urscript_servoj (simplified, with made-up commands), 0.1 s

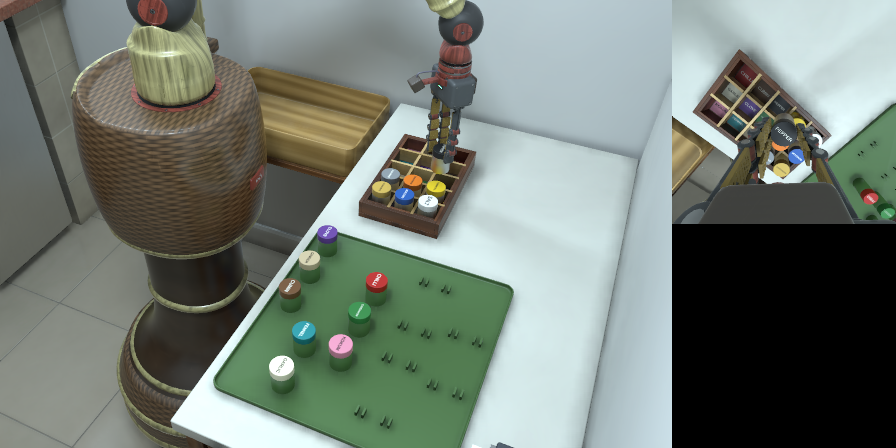R joints -17 23 33 91 -1 33 -23, 567 161 884, 0 -1 -100, 66 -75 1, 39. Torso joints 262. Camera 763 -1010 1702, -26 70 -66, 94 35 0
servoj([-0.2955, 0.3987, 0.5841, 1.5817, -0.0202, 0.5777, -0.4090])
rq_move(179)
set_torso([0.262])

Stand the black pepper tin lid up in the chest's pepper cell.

servoj([-0.3179, 0.4304, 0.5831, 1.5528, -0.0057, 0.5695, -0.3986])
rq_move(186)
